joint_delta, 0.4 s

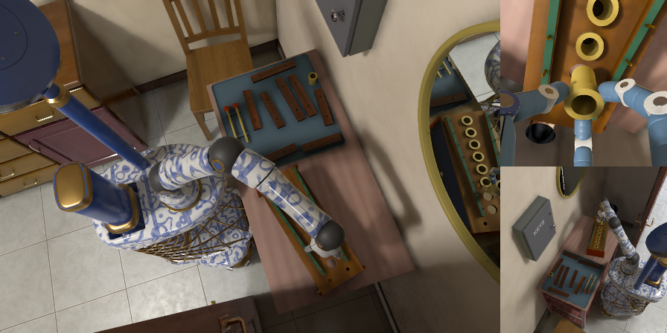R joints 15 41 -41 78 29 70 -59, 475 -348 214, 3 0 -100, 100 1 3, 31, tips 0 -24 146, 20 12 145, -20 11 145. Torso joints 547. Base. Camera 341 -434 1400, -1 33 -94, 95 -29 -11

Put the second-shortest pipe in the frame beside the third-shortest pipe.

R518522511493511479490485t500505499i492496497m507497498
